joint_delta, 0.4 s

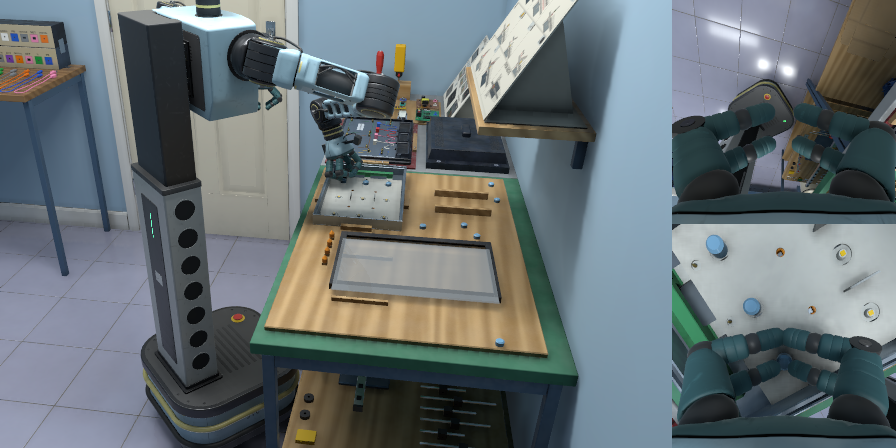R joints 72 38 -109 116 -126 93 70, 366 -191 29, 11 -39 -91, -96 -27 0, 0, tips 19 -6 107, 19 5 107, -19 11 109, -19 -11 109. L joints 81 77 -98 125 -102 78 19, 372 290 113, 0 0 -100, 86 -51 0, 15, tips 19 16 109, 19 -15 109, -19 -15 109, -19 16 109. Torso joints 735. Base. Camera -683 -1479 777, 54 70 -47, 79 -61 2

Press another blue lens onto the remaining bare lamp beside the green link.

R483489491473485482498500t500498501i500502501m500498499r500502499 L500497500496501501499501t500500500i500500500m500500500r500500500 B500500500
